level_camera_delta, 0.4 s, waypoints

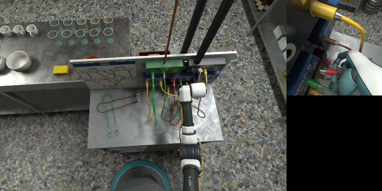R 265 993 427, -48 79 39, 87 50 5, 3, tips 16 34 106, 22 58 108, 6 46 62, -11 43 56, -22 42 51. Base. Camera 2003, -1 93 36, 100 1 0

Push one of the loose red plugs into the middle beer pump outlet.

R500500505498509500497t503513494i499488493m500500500r501500499l500500500 B500500500
